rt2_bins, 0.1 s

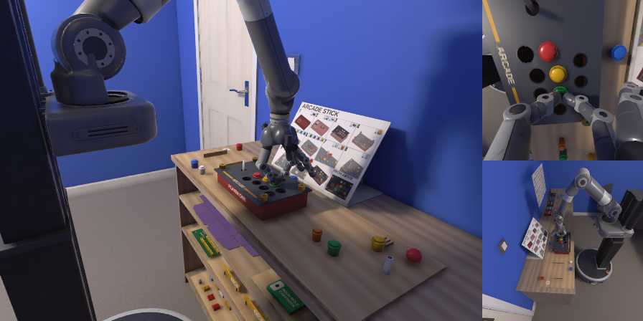R 532 -40 99, -1 0 -100, 98 -20 -1, 3, tips 0 -15 174, 30 111 168, 0 11 177, -30 115 165. Base. Camera -5 -688 477, 49 79 -36, 85 -53 1

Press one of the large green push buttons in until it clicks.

0 135 131 132 129 127 111 228 128 119 130 128 131 126 128 140 130 128 132 125 128 128 128
